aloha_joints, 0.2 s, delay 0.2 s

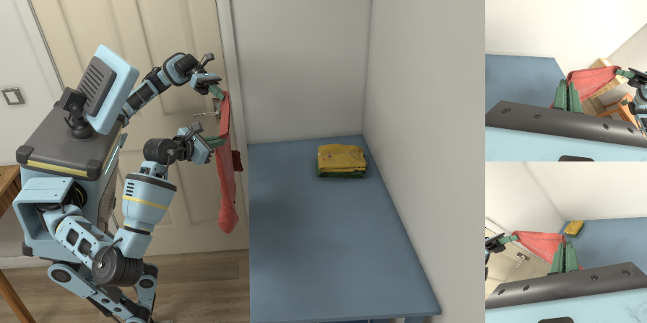R joints 105 47 -44 109 81 -63 37, 552 -146 521, 66 67 -34, 59 -74 -32, 2. L joints 126 57 -72 109 94 -47 34, 549 156 516, 65 -68 -35, -60 -74 32, 3. Torso joints 453. Base. Camera 690 -1171 1157, -6 82 -57, 99 0 -11
[2.193, 0.992, -1.265, 1.909, 1.636, -0.817, 0.602, 0.02, 1.837, 0.819, -0.769, 1.907, 1.412, -1.102, 0.642, 0.02, 0.453, 0.000, 0.000, 0.000]

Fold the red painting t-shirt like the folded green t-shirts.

[2.171, 0.988, -1.240, 1.909, 1.624, -0.827, 0.604, 0.00, 1.831, 0.819, -0.769, 1.908, 1.408, -1.098, 0.641, 0.00, 0.453, 0.000, 0.000, 0.000]
